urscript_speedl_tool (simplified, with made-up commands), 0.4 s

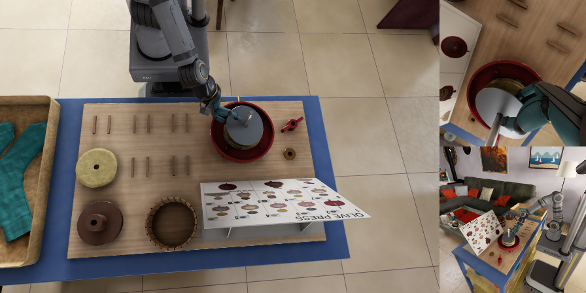R 116 732 324, 91 31 -28, -29 95 9, 16, tips 12 27 104, 18 55 105, 2 55 105. Base. Camera 1692, 8 95 31, 100 -9 0

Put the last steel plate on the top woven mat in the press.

speedl(in_tool([-0.004, 0.033, -0.028, -0.72, 0.01, 0.01]), a=5)
rq_move(197)
set_thumb([0.000, 0.000, 0.000])
set_index([0.000, 0.003, 0.001])
set_middle([0.002, -0.002, 0.002])
set_base([0.000, 0.000, 0.000])
